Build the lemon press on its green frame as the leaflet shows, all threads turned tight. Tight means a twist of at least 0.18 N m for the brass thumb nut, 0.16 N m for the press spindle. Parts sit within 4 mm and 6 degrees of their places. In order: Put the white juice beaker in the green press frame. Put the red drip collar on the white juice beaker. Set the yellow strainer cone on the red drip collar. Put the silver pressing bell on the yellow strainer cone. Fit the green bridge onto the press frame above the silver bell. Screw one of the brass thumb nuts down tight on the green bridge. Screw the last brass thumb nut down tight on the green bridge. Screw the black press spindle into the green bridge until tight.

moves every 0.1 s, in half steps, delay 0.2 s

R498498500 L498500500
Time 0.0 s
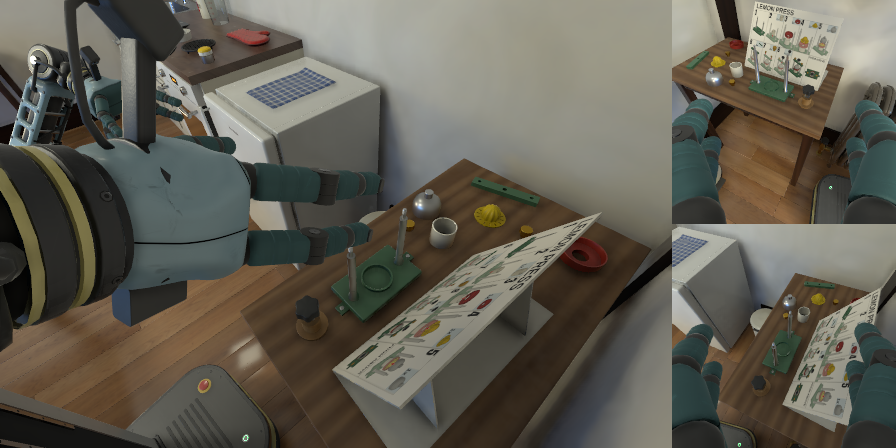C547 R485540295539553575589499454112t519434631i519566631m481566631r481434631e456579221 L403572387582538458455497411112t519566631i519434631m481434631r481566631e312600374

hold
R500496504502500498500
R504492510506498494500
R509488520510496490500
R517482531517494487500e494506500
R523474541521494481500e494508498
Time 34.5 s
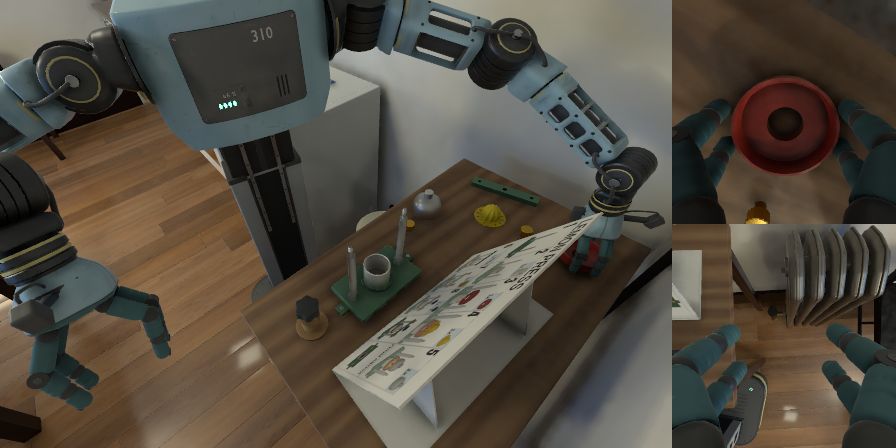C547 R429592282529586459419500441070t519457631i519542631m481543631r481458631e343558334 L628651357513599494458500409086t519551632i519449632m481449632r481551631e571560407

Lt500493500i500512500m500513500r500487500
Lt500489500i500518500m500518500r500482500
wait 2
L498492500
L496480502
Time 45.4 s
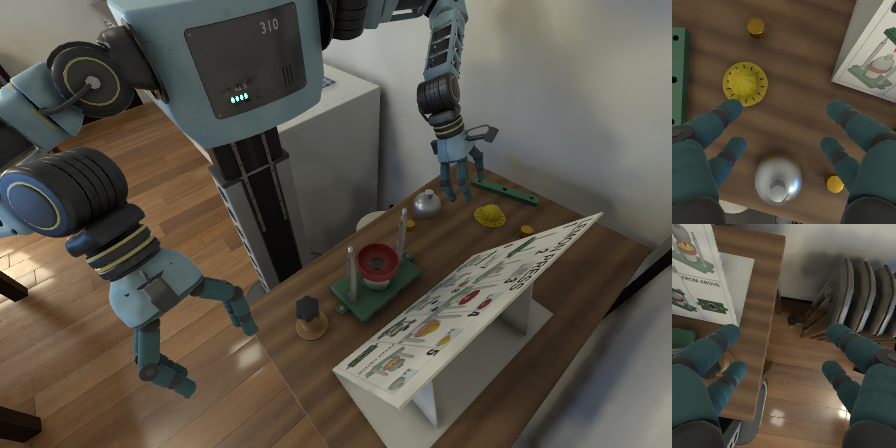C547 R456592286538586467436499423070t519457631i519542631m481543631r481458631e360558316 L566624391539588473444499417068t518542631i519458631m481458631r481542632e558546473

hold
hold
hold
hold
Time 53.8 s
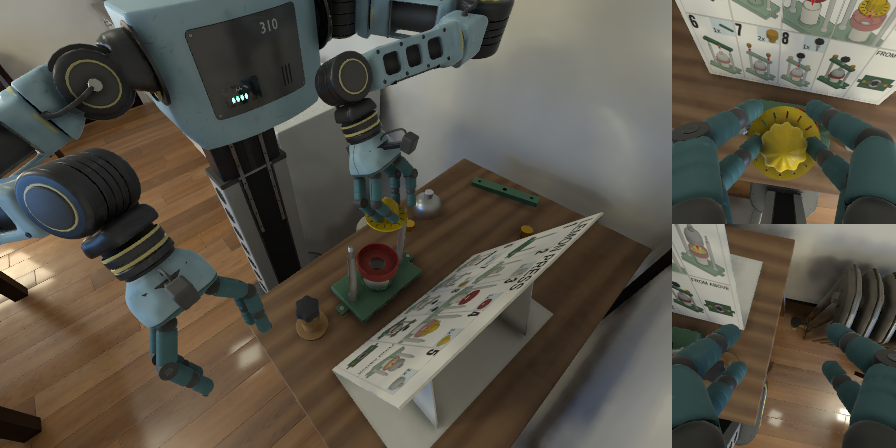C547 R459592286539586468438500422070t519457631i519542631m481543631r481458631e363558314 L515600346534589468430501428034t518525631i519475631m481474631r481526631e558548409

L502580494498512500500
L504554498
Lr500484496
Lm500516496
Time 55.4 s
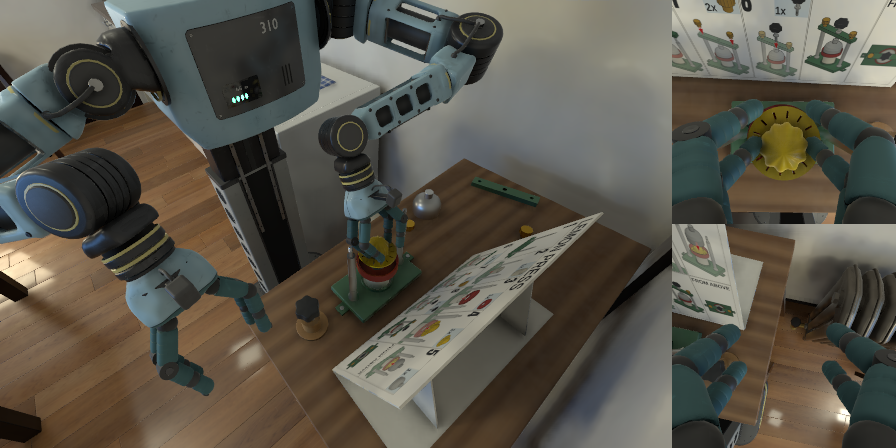C547 R459592286539586468438500422070t519457631i519542631m481543631r481458631e363558314 L512620343530588464422500437034t518525631i519475631m481474631r481526631e556557408

L500500504
L500506504m500518494r500481494
L500516504
L502528504
L502540504m500519494
L502542504r500481494
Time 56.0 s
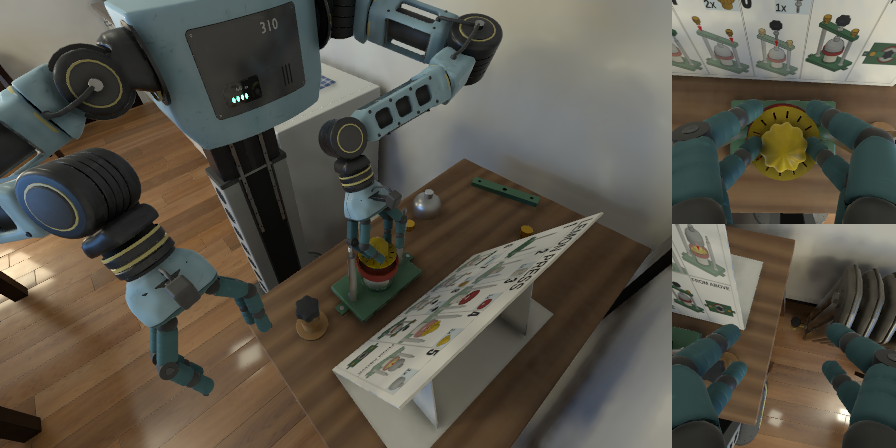C547 R459592286539586468438500422070t519457631i519542631m481543631r481458631e363558314 L512621343530588464422501437034t518525631i519475631m481474631r481526631e556557408

L500538504
L500528504
L500518504r500480494
L500510504m500520494
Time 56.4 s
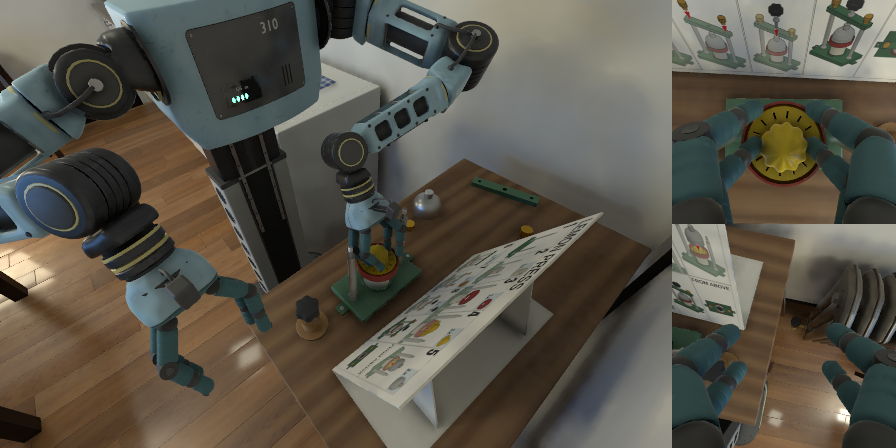C547 R459592286539586468438500422070t519457631i519542631m481543631r481458631e363558314 L513628343530588464422501437034t518525631i519475631m481474631r481526631e556560408

hold
hold
hold
hold
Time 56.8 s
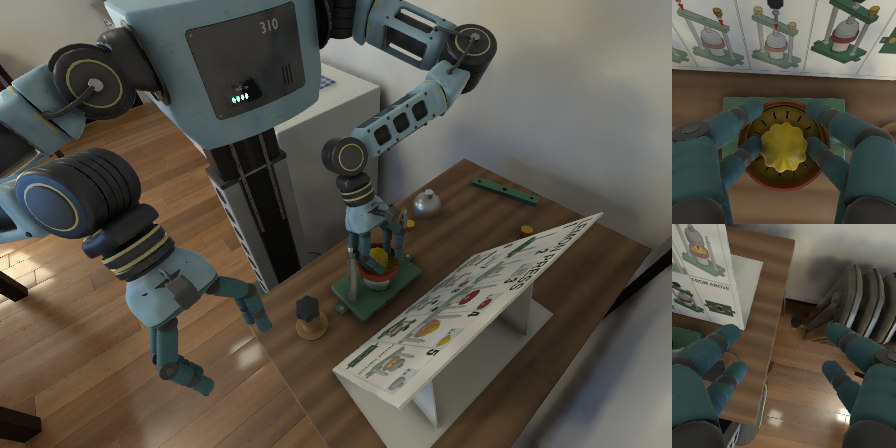C547 R459592286539586468438500422070t519457631i519542631m481543631r481458631e363558314 L513630343530588464422500437034t518525631i519475631m481474631r481526631e555562408

Lt500506500i500494500m500514495r500485495
Lt500509500i500490500m500510496r500490496
Lm500508496r500492496
Lt500505500m500507497r500493497
Lm500506498r500494498
Lm500504499r500496499
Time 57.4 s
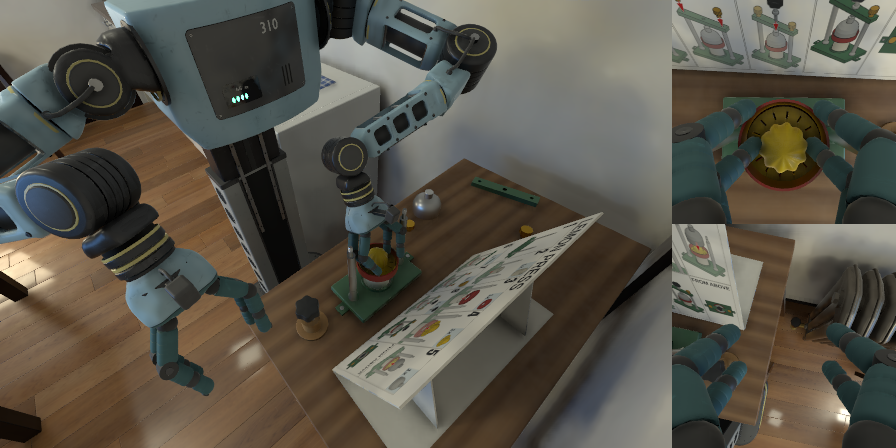C547 R459592286539586468438500422070t519457631i519542631m481543631r481458631e363558314 L513630343530588464422500437048t518533631i519468631m481473630r481526630e555562408

L500498504m500503499r500497499
Lm500502500r500499499
Lm500501500r500500499
L500498502m500499500r500501500
Lm500498501r500502501
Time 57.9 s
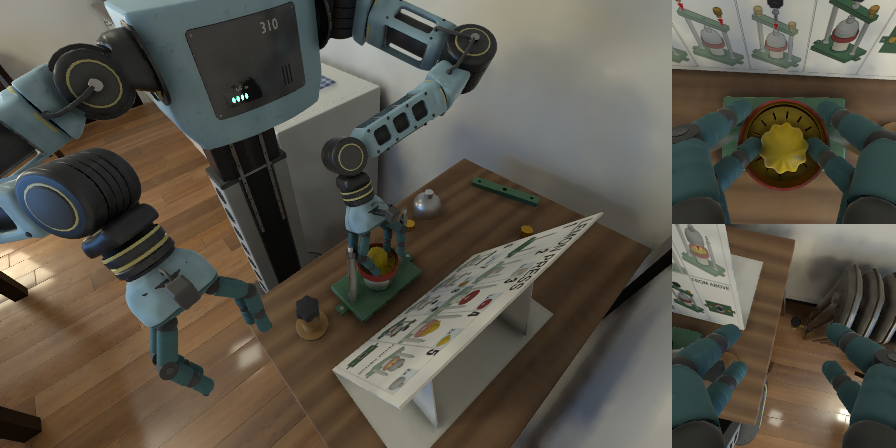C547 R459592286539586468438500422070t519457631i519542631m481543631r481458631e363558314 L512630344530588464422500437053t518535631i519466631m481473630r481527630e555562408

Lm500497501r500503501
Lm500495501r500504501
Lm500495501r500504501
Lr500504501
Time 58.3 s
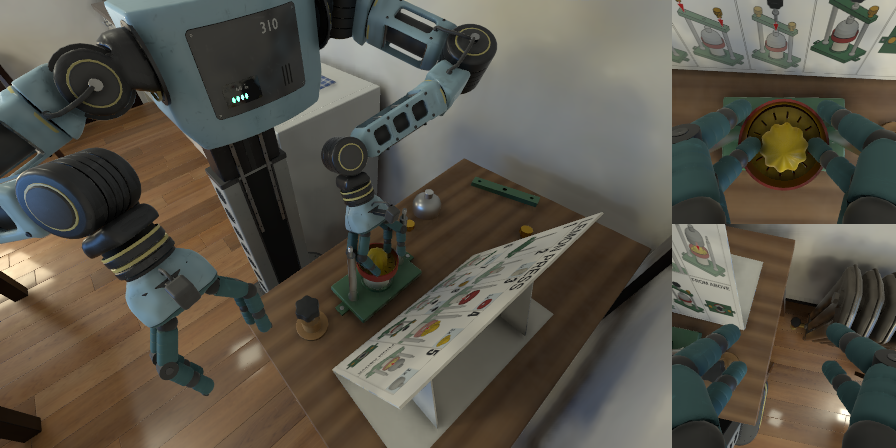C547 R459592286539586468438500422070t519457631i519542631m481543631r481458631e363558314 L512630343530588464422500437053t518535631i519466631m481471630r481530630e555561408

L500496502
L500488502
L500474504
L500458504
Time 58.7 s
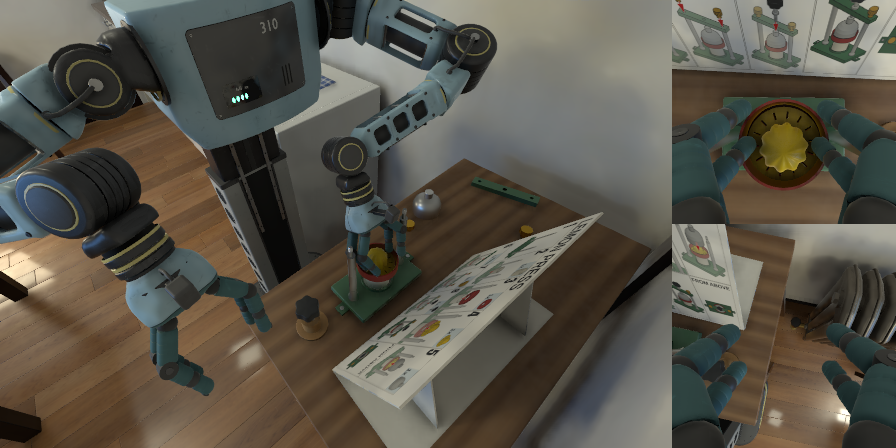C547 R459592286539586468438500422070t519457631i519542631m481543631r481458631e363558314 L512630343530588464422500437053t518535631i519466631m481466631r481533631e555561408

L500442506
L496428510500498500500
L491412520502494500500t500501500i500498500m500498500r500502500
L487398530502488500500
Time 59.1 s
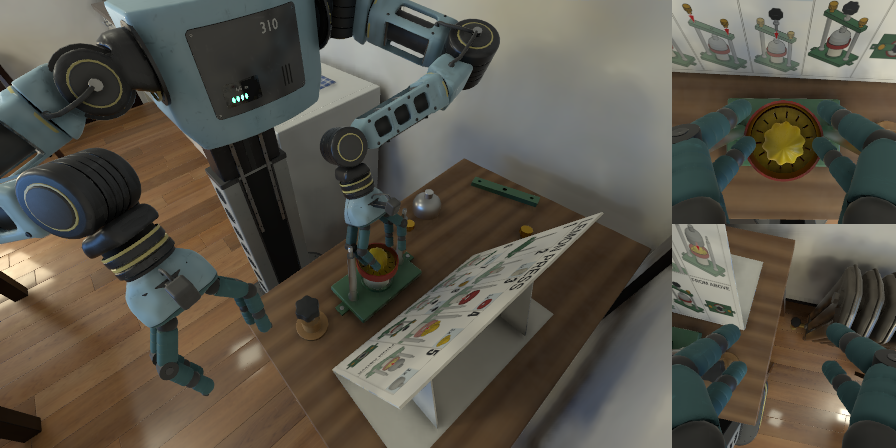C547 R459592286539586468438500422070t519457631i519542631m481543631r481458631e363558314 L512624344530588464422500437053t518535631i519466631m481466631r481534631e556559408

L488390544504480502500t500504500i500496500m500496500r500504500
L496390558506470504500e510450502
L509404568506456506500t500504500i500496500m500496500r500504500e510432506
Re502506500 L529428577508444508500e517416525
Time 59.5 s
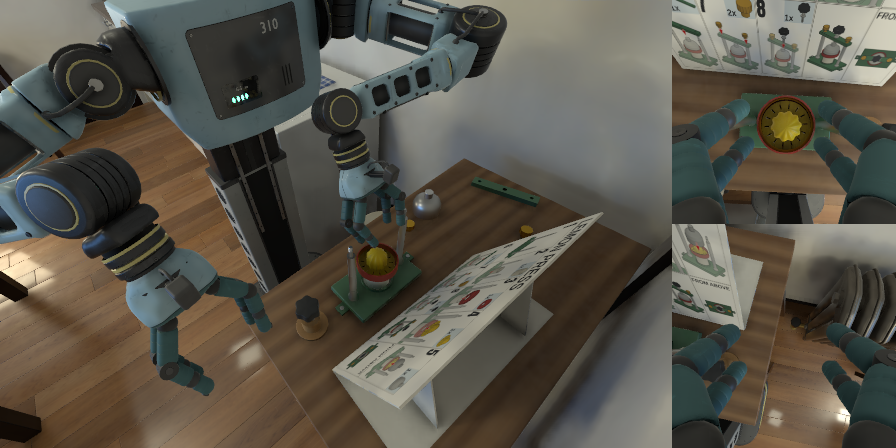C547 R459592286539586468438500422070t519457631i519542631m481543631r481458631e363558314 L511608348531589466426500433056t518536631i519464631m481464631r481536631e557553408

L547460582510432510500t500502500i500497500m500497500r500503500e522428543
L561488580509426514500t500502500e526460563
L569514579507422516500t500503500i500497500m500497500r500503500
L575536577505420516500
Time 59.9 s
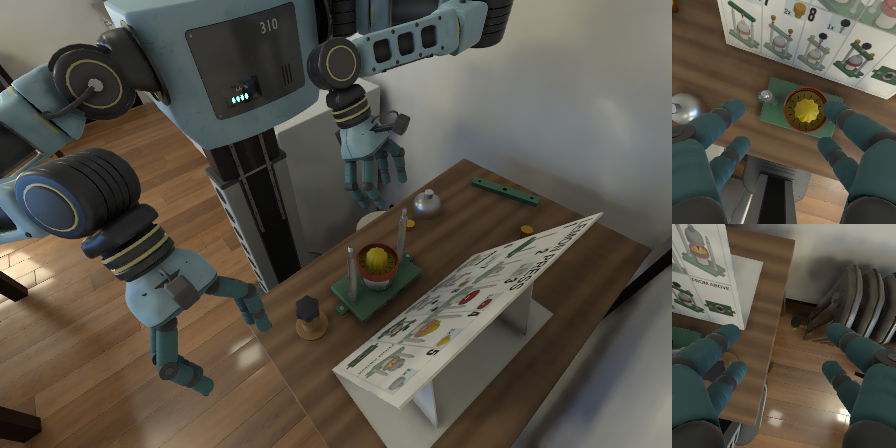C547 R459592286539586468438500422070t519457631i519542631m481543631r481458631e363558314 L514595359535591478447500415063t518540631i519460631m481461631r481539631e560542411

L579552577503422516500t500504500i500496500m500496500r500504500
L577566579501424516500
L575574581499430514500t500505500i500494500m500494500r500506500
L571580583500436512500
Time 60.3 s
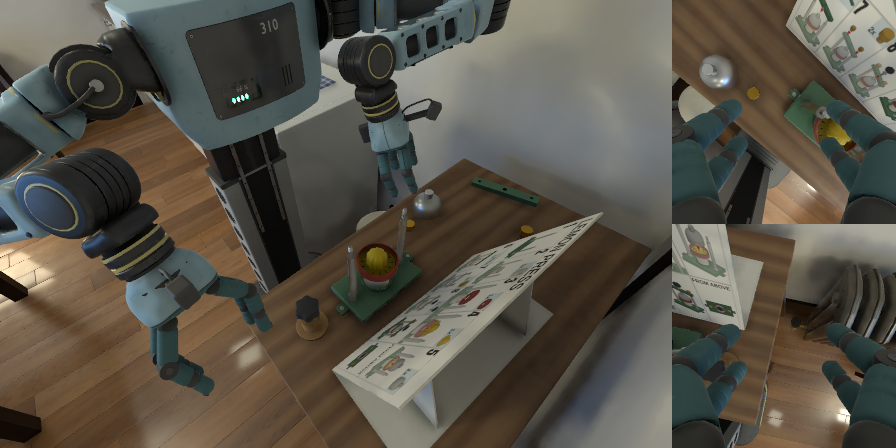C547 R459592286539586468438500422070t519457631i519542631m481543631r481458631e363559314 L526600372531595496488500401069t518543631i519458631m481458631r481542631e565542426

L563584584498444510500t500507500i500492500m500492500r500508500
L557586588498450510500
L549588588498460508500t500507500i500493500m500493500r500507500
L541588584498470506500
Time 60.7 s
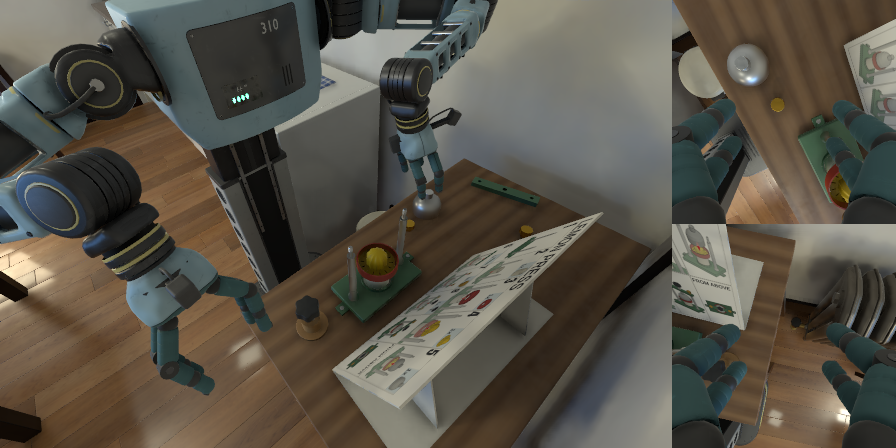C547 R459592286539586468438500422070t519457631i519542631m481543631r481458631e363559314 L538613385523597506526500403080t518548631i519452631m481452632r481548631e566548445

L529580569498480502500
L520566547
L511546526
hold
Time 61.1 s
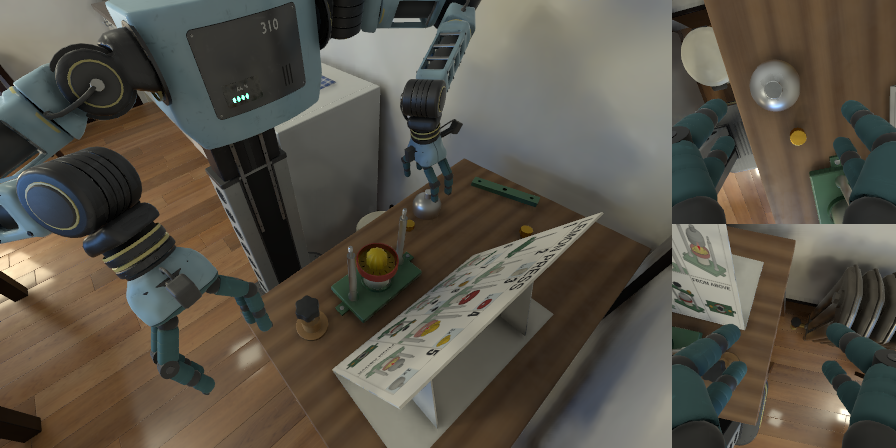C547 R459592286539586468438500422070t519457631i519542631m481543631r481458631e363559314 L545627398517598509544500410093t518555631i519445631m481446632r481554632e562551461

L500510504500500500500
hold
hold
hold
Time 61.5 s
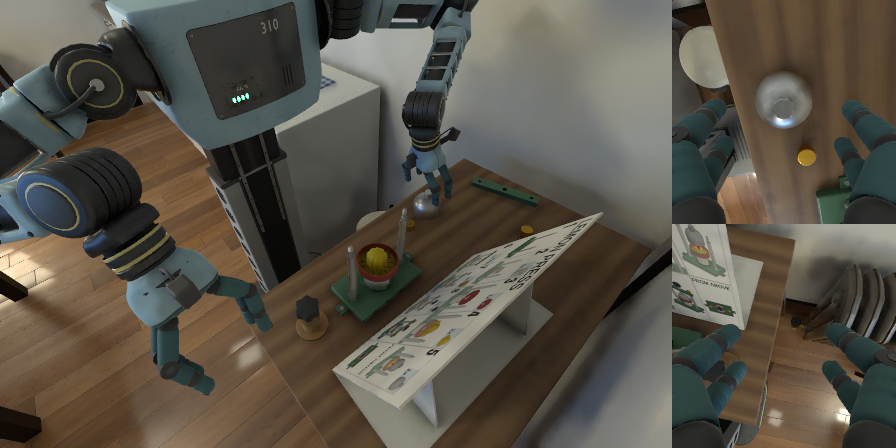C547 R459592286539586468438500422070t519457631i519542631m481543631r481458631e363559314 L547633401518598509546500411094t518555631i519445631m481446632r481555632e562552463

hold
hold
L498498498
hold
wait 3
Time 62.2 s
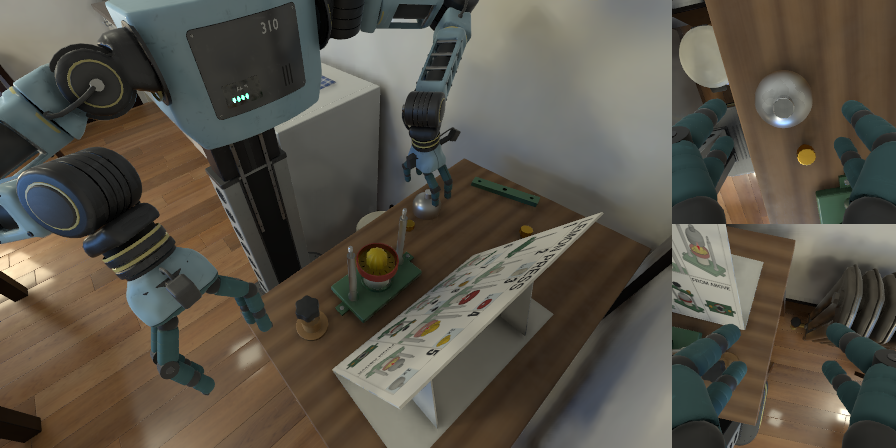C547 R459592286539586468438500422070t519457631i519542631m481543631r481458631e363559314 L547633401517598509546500411094t518555631i519445631m481446632r481555632e562552463

L500504502t500498500i500503500m500502500r500498500
L500512504t500494501i500509501m500508501r500491501
L502524504t500496500i500504500m500503500r500496500
L504532506t500496499i500504499m500503499r500497499e502502492
L506540506t500497499i500502499m500502499r500498499
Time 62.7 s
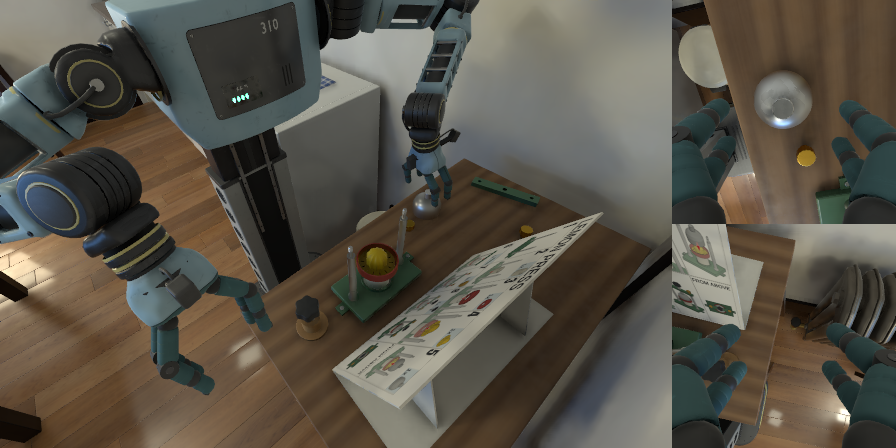C547 R459592286539586468438500422070t519457631i519542631m481543631r481458631e363559314 L547634401517598509546500411086t518552632i519449632m481449632r481551632e562552463

L508544508t500497499m500503499r500497499
L506546508t500496500i500505500m500504500r500495500
L506544506t500499500i500501500m500501500r500499500
L506540506
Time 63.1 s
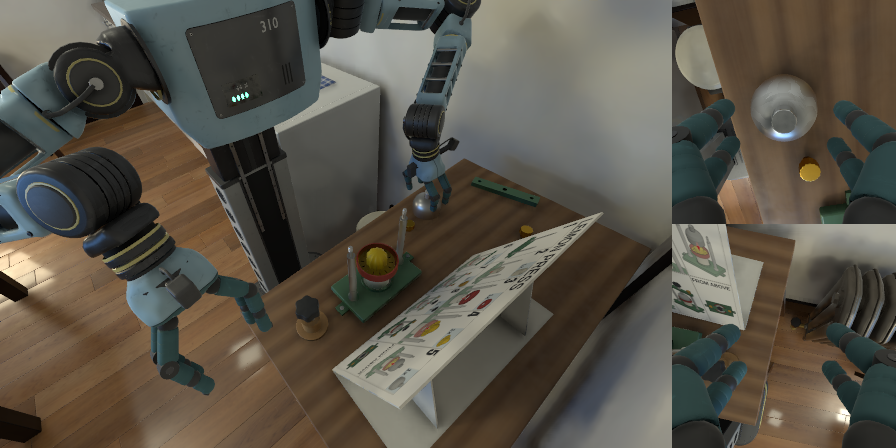C547 R459592286539586468438500422070t519457631i519542631m481543631r481458631e363558314 L548641402517598509546500411079t518548631i519452631m481452631r481547631e562553461

L506534506
L504526506
L502518504
L502510502
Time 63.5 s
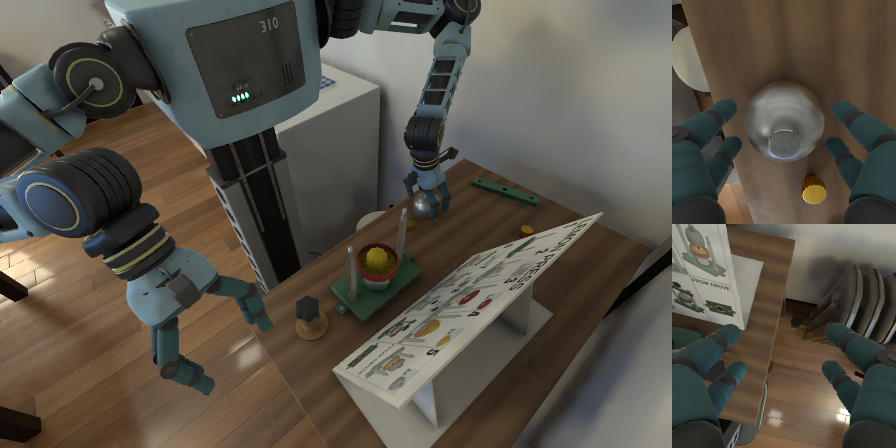C547 R459592286539586468438500422070t519457631i519542631m481543631r481458631e363558314 L549647402517598509546500411077t518547631i519454631m481453631r481547631e562555460

hold
hold
Lt500493500i500506500m500506500r500494500
Lt500487500i500512500m500512500r500488500
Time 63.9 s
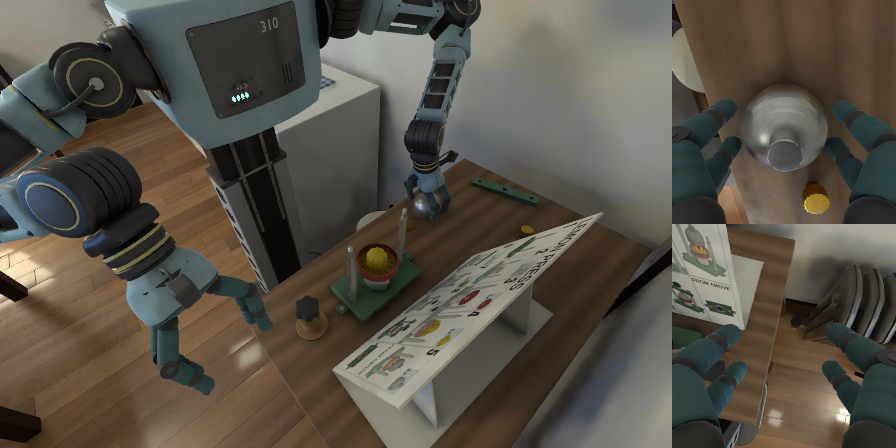C547 R459592286539586468438500422070t519457631i519542631m481543631r481458631e363558314 L549649403517598509546500411077t518547631i519453631m481453631r481547631e562556459

Lt500487500i500512500r500488500
Lt500495500i500505500m500505500r500495500
Li500504500m500504500r500496500
Lt500493499i500512499m500513499r500488499
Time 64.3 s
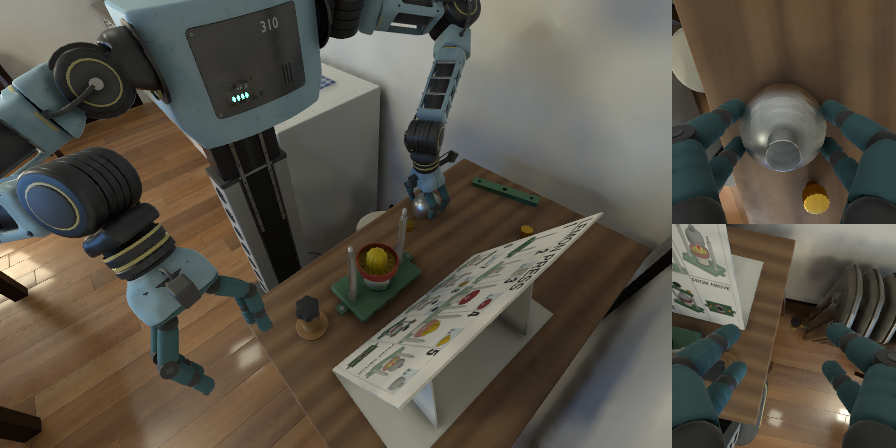C547 R459592286539586468438500422070t519457631i519542631m481543631r481458631e363558314 L549649403517598509546500411060t518537631i519461631m481460631r481539631e562556459

Lt500487498i500520497m500521497r500480497
Lt500486498i500521497m500523497r500478497
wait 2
L498492502
L496482500
L486456493
L473430483
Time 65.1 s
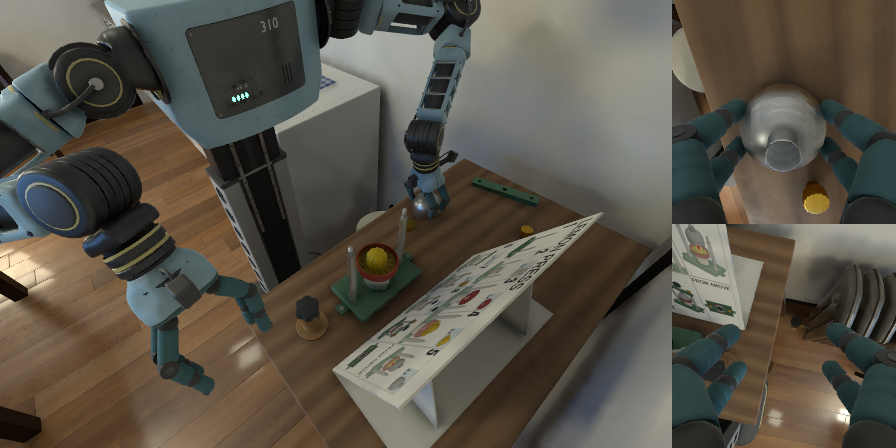C547 R459592286539586468438500422070t519457631i519542631m481543631r481458631e363558314 L549649403517598509546500411057t519536631i519463631m481461631r481538631e562556459

L447416466500504500500
L424418453500506502500
L406426441500508502500e519502417
L400434436500510500500
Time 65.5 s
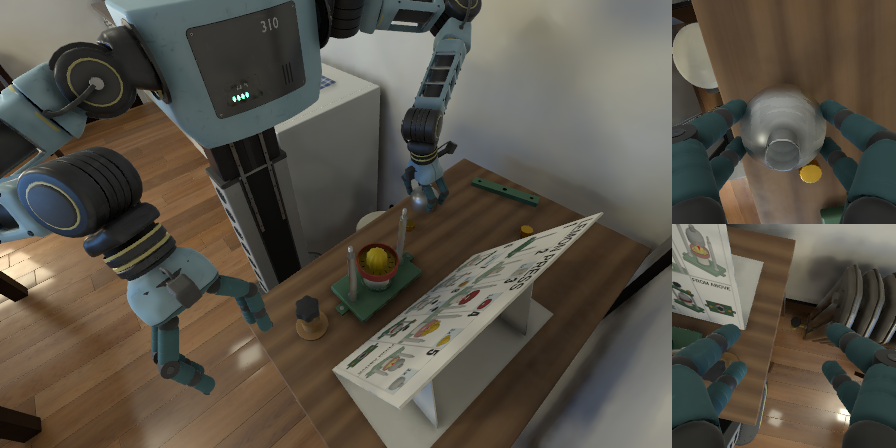C547 R459592286539586468438500422070t519457631i519542631m481543631r481458631e363558314 L546640400517598509546500411057t519536631i519463631m481461631r481538631e562554460

L396438432500512500500
L397442430500514500500
L397444426500516500500
L401446422500516500500
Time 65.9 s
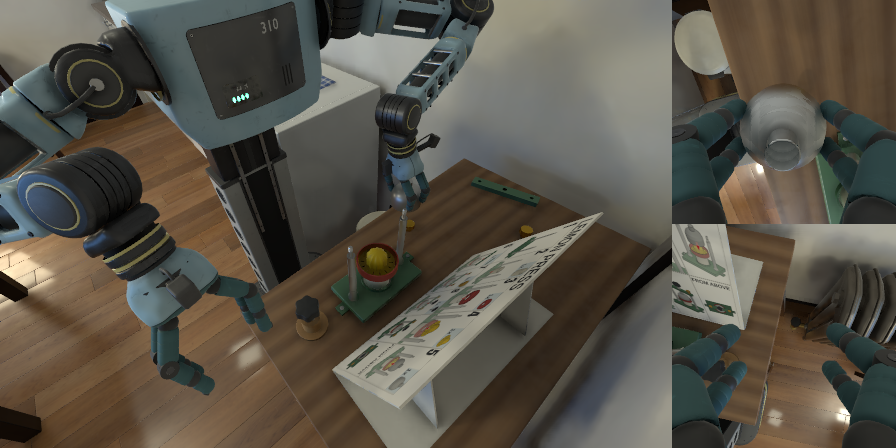C547 R459592286539586468438500422070t519457631i519542631m481543631r481458631e363559314 L530629390518598508541500409057t519536631i519463631m481461631r481538631e565555445

L411448413500518502500
L424452401500516502500e461490370
L448458388500516502500
L470466379498512500500
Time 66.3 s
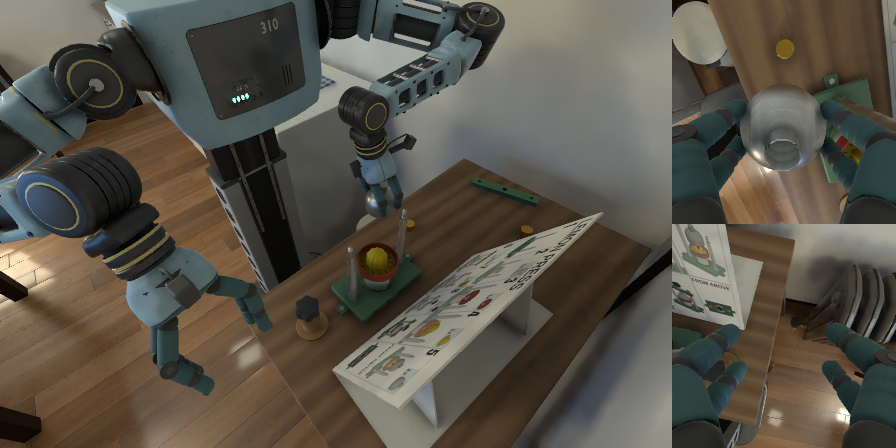C547 R459592286539586468438500422070t519457631i519542631m481543631r481458631e363559314 L514620377519598506533500405057t519536631i519463631m481461631r481538631e562557422

L496480378498510500500
L516494387498508500500
L523510417498506502500
L520522449
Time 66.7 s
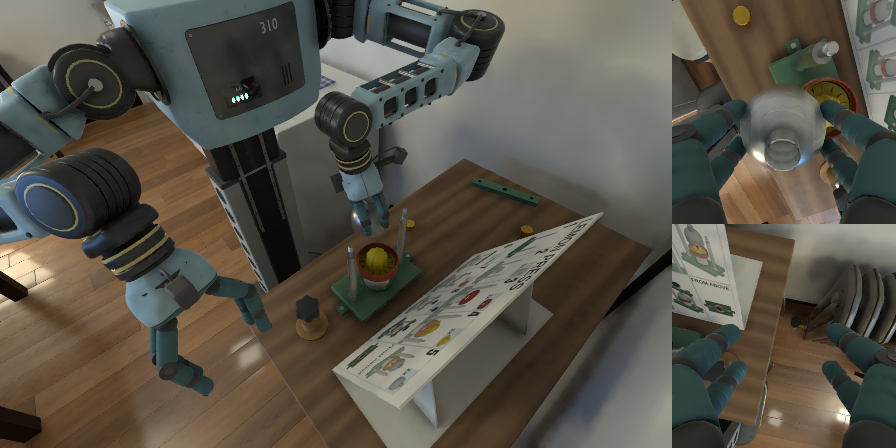C547 R459592286539586468438500422070t519457631i519542631m481543631r481458631e363558314 L507614358519598506525501403057t519536631i519463631m481461631r481538631e555554404

L513520478
L508512494
hold
hold
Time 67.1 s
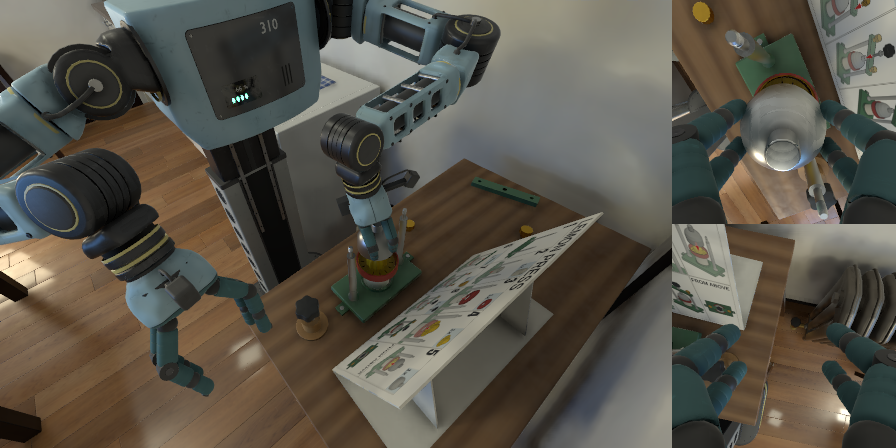C547 R459592286539586468438500422070t519457631i519542631m481543631r481458631e363558314 L510616346518598505523501403057t519536631i519463631m481461631r481538631e551555399

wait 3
L502500504
hold
hold
L502498504
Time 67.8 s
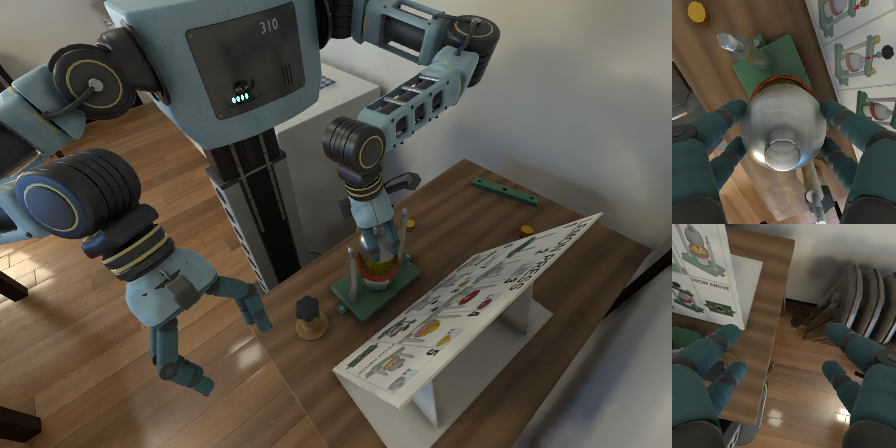C547 R459592286539586468438500422070t519457631i519542631m481543631r481458631e363558314 L510617346518598505523500403057t519536631i519463631m481461631r481538631e552555400

hold
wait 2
L500504502
L500512502
L498526502
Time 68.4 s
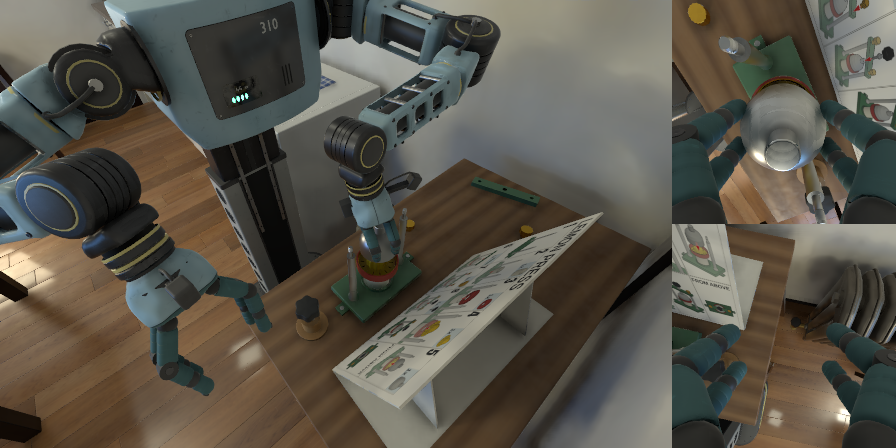C547 R459592286539586468438500422070t519457631i519542631m481543631r481458631e363558314 L511617346518598504523500403057t519536631i519463631m481461631r481538631e552555400

L500538504
L500544504
L500544504
L500538504
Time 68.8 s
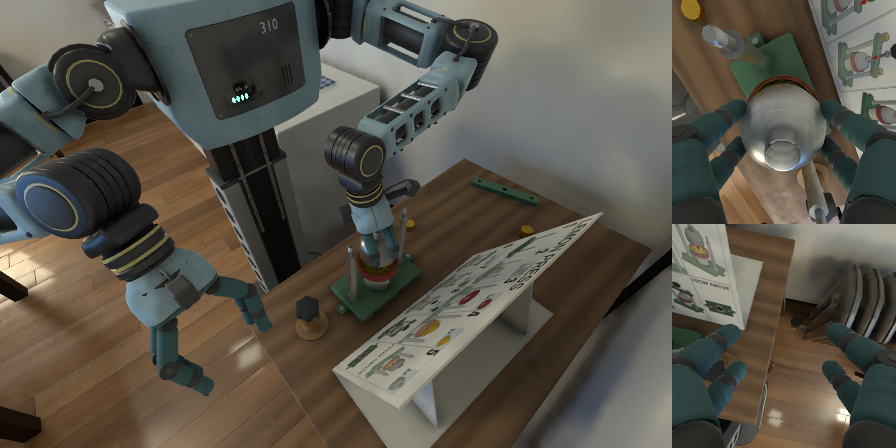C547 R459592286539586468438500422070t519457631i519542631m481543631r481458631e363558314 L510622346518598505523500403057t519536631i519463631m481461631r481538631e551557400

L500530502
L500522502
L498514502
hold
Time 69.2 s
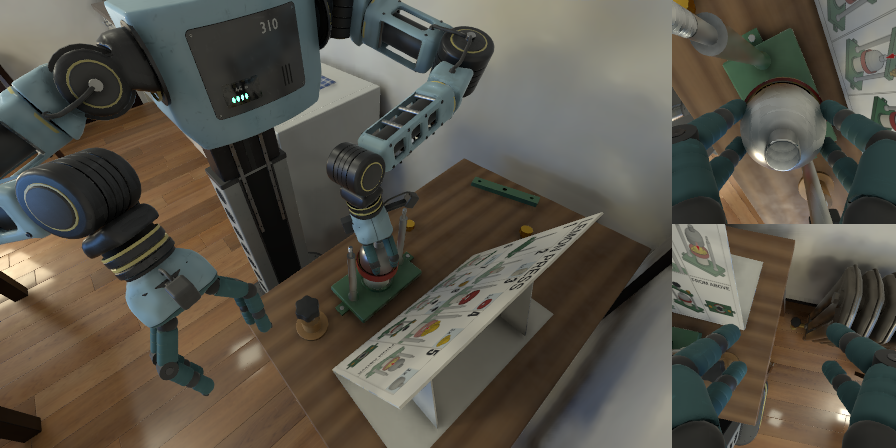C547 R459592286539586468438500422070t519457631i519542631m481543631r481458631e363558314 L511628346518598505523500403057t519536631i519463631m481461631r481538631e551560400

hold
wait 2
Lt500491499i501515498m501516498r501484498
Lt500497500i500505500m500506500r500495500
Lt500501500i500499500m500499500r500501500
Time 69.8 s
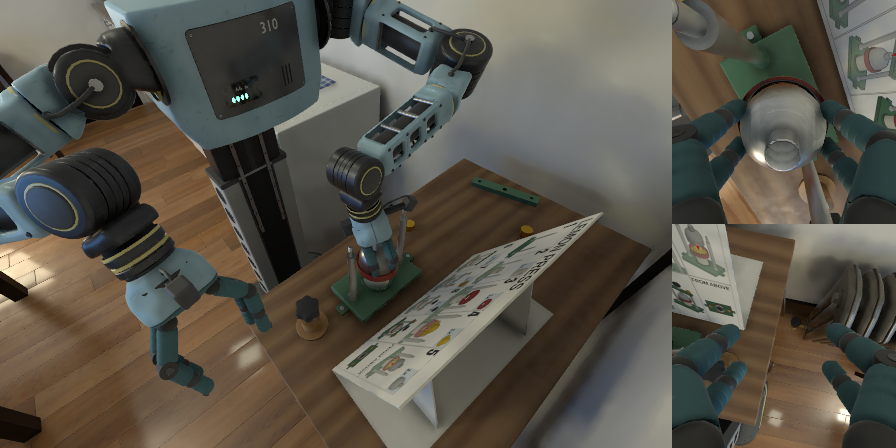C547 R459592286539586468438500422070t519457631i519542631m481543631r481458631e363558314 L510629346518598505523500403058t519536631i519463631m481461631r481539631e550561400

Lt500503500i500497500m500497500r500503500
Lt500505500i500495500m500495500r500505500
Lt500509500i500492500m500492500r500508500
Lt500507500i500494500m500495500r500505500
Lt500504500i500497500m500499500r500502500
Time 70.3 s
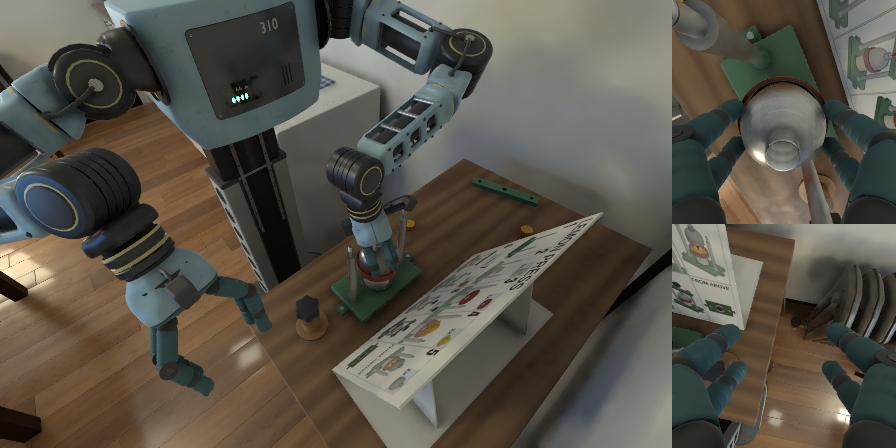C547 R459592286539586468438500422070t519457631i519542631m481543631r481458631e363558314 L510629346518598504523500403066t519541631i519459631m481457631r481543631e550560400

hold
hold
L500490502
L500480502
L502458504
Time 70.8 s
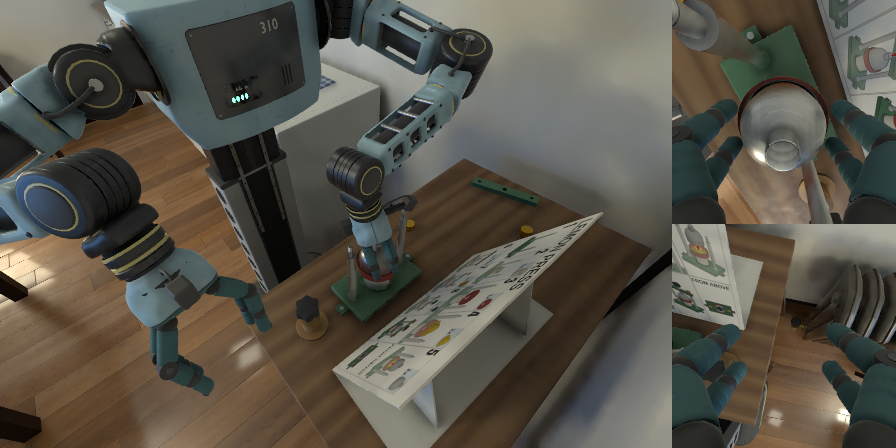C547 R459592286539586468438500422070t519457631i519542631m481543631r481458631e363558314 L510629346518598505523500403075t519546631i519454631m481454631r481546631e550560400

L504436506500496500500
L516414511500480502500
L531398517498462502500t500498500i500501500
L549398528498440504500t500499501m500501500r500499500
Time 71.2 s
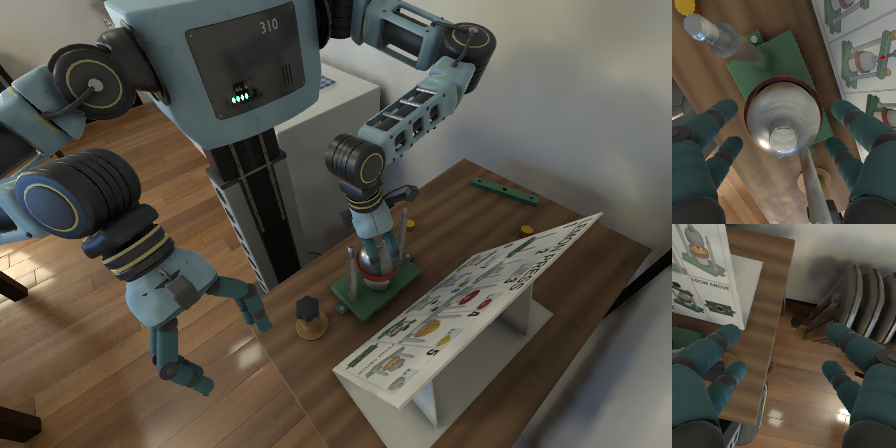C547 R459592286539586468438500422070t519457631i519542631m481543631r481458631e363558314 L511622346518598504524500403075t519546631i519454631m481454631r481546631e551558400

L565406538498426506500t500499500m500499500r500500499
L576426549498420506500t500495500i500506500m500506500r500494500
L586446555498416506500t500499500i500501500m500502500r500498500
L594468561496416504500t500496500i500507500m500507500r500493500
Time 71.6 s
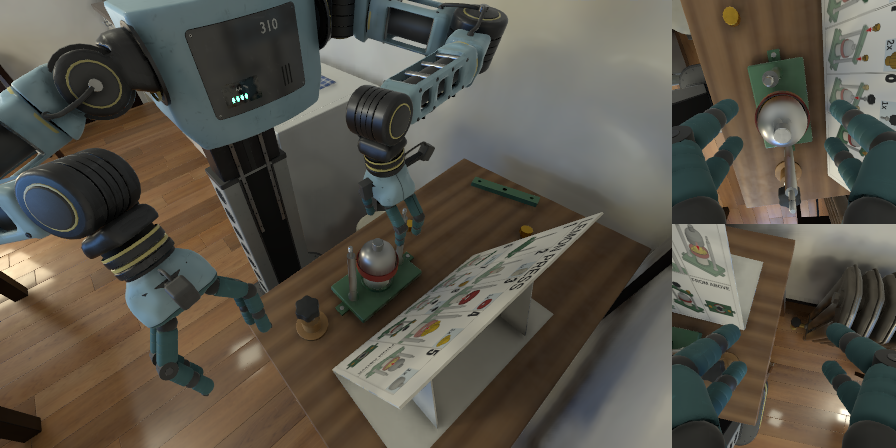C547 R459592286539586468438500422070t519457631i519542631m481543631r481458631e363558314 L518606350513599508554499416073t519545631i519455631m481454631r481546631e556552406

L600486568496416504500t500501500i500499500m500500499r500499500
L603502576496418504500i500499500r500501500
L609514580496418502500t500501500i500499500m500499500r500501500
L611526582494420502500
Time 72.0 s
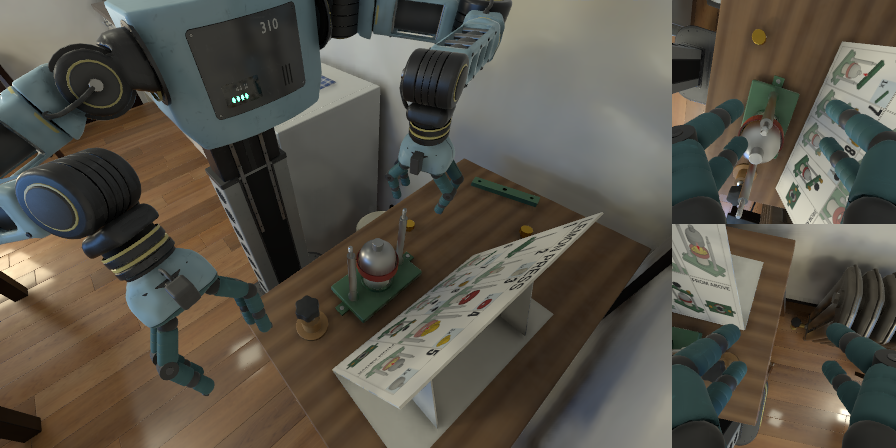C547 R459592286539586469438500422070t519457631i519542631m481543631r481458631e363558314 L534601360506599510586500449067t519542631i519459631m481459631r481541631e563550421

L611534584494424500500t500499500m500502500r500499500
L611540586494428500500t500495500i500507500m500508500r500493500
L609544588496432498500t500497500i500502500m500502500r500498500
L607546588496434498500t500495500i500507500m500507500r500493500
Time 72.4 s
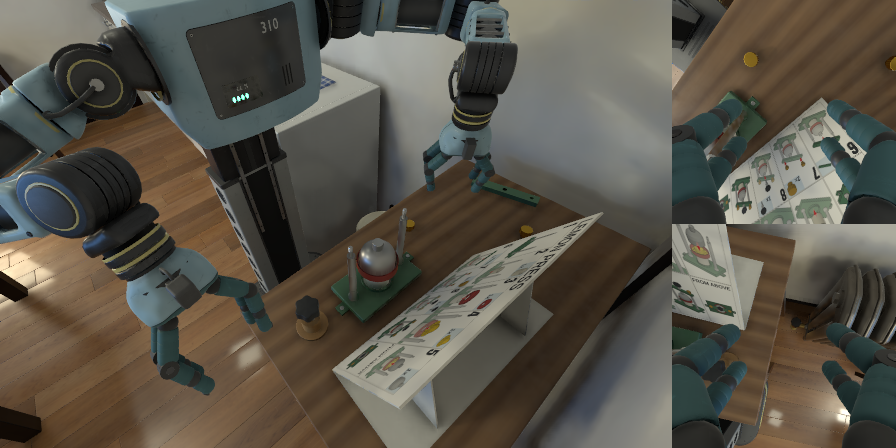C547 R459592286539586468438500422070t519457631i519542631m481543631r481458631e363558314 L552605373500600508600500492068t519542631i519458631m481459631r481542631e566551441

L607546588496438498500t500499500i500501500m500501500r500499500
L605546588496440498500i500499500m500499500r500501500
L603546590496442498500i500499500m500498500r500501500
L603546592496444496500m500499500
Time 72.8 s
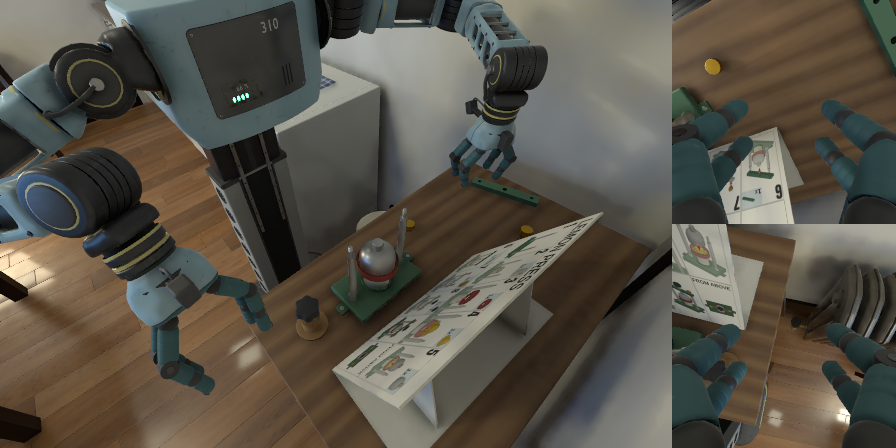C547 R459592286539586468438500422070t519457631i519542631m481543631r481458631e363558314 L570613387498600505596500529059t519538631i519463631m481464631r481537631e563550458

L601548594496444496500t500499500i500501500m500501500r500499500
L601550594496446496500t500495499i500507499m500507499r500493499
L597554592496448496500t500499500i500501500m500501500r500499500
L591560585498454494500t500495499i500507499m500507499r500493499
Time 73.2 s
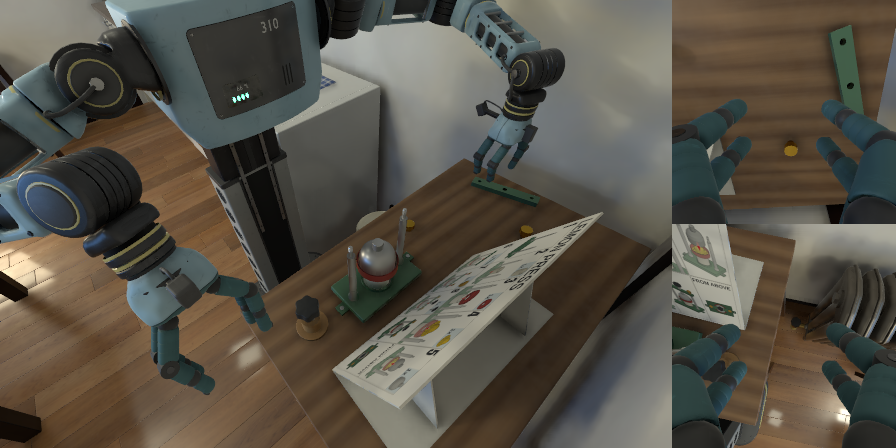C547 R459592286539586468438500422070t519457631i519542631m481543631r481458631e363558314 L587621401498600502581501558059t519538631i519462631m481463631r481538631e560549468

L579566575498460494500t500501500i500498500m500498500r500502500
L554562554500472496500
L531552533t500502501
L511534514500494498500
